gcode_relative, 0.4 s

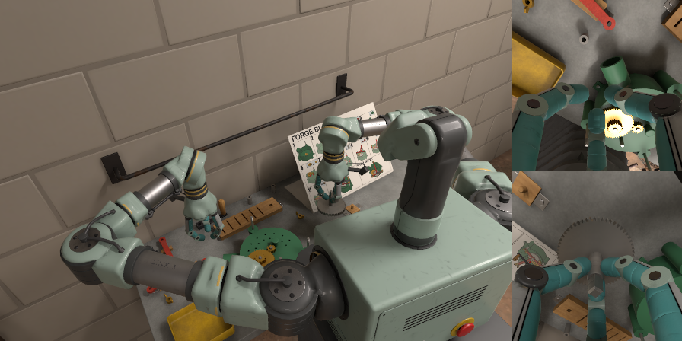R 450 -99 162, 0 0 -100, -42 91 0, 11, tips 0 -15 146, 11 6 146, -12 7 146. L 422 308 199, 1 0 -100, 98 -21 1, 19, tips 0 17 146, 15 -9 147, -15 -9 146. Base. Camera -255 320 876, 78 -20 -59, -32 -94 -10

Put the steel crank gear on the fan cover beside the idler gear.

T1 G91 G1 X-33.1 Y66.5 Z17.7 A0.1 B0.2 C24.2 S0.0
T2 G91 G1 X0.0 Y0.4 Z-0.1 A0.0 B0.0 C0.0 S19.3
